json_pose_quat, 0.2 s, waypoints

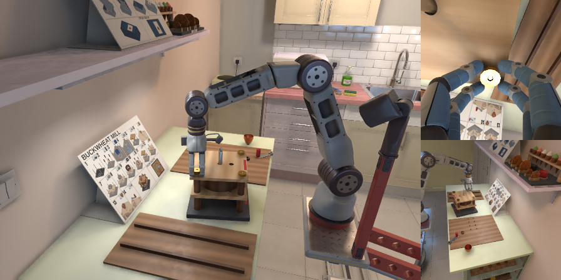R 820 173 196, 0 0 -100, -32 95 0, 20, tips 18 -18 147, 18 18 147, -18 18 146, -18 -18 147. Base. Camera 552 1035 746, 22 -88 -43, -97 -25 1
{"arm": {"position": [0.820, 0.173, 0.196], "rotation": [0.002, -0.160, 0.987, 0.001], "gripper": 0.020, "thumb": [0.018, -0.018, 0.147], "index": [0.018, 0.018, 0.147], "middle": [-0.018, 0.018, 0.146], "ring": [-0.018, -0.018, 0.147]}, "base": [0.000, 0.000, 0.000]}

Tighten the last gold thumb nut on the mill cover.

{"arm": {"rotation": [0.002, -0.423, 0.906, 0.001], "index": [0.018, 0.018, 0.146], "middle": [-0.018, 0.019, 0.146], "ring": [-0.018, -0.018, 0.146]}}
